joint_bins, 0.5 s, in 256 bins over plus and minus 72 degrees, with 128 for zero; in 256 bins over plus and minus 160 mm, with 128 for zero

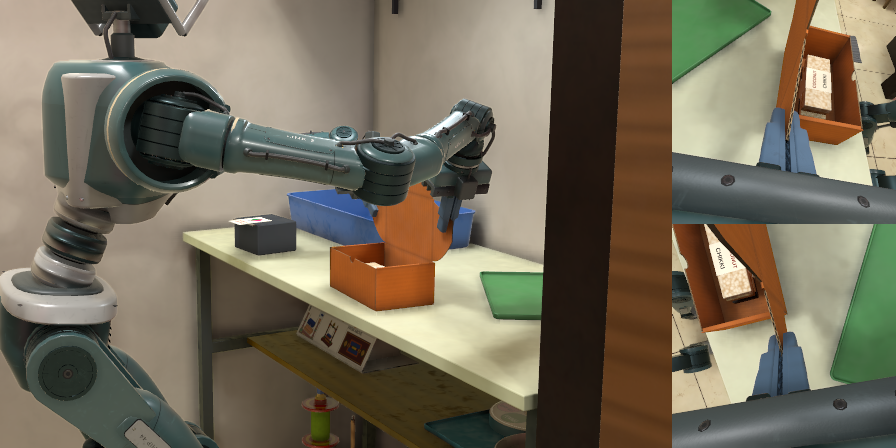R joints 77 26 -66 68 90 -88 -51, 577 -109 901, 0 38 -93, 100 -1 0, 1. L joints 61 37 -51 61 113 -82 -77, 574 174 883, -1 -82 -58, -100 1 0, 1. Torso joints 320. Base. Camera -309 -1651 1231, 39 90 -18, 92 -40 0

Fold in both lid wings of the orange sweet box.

126 137 125 150 121 138 169 6 116 148 125 168 121 166 164 6 129 128 128 128
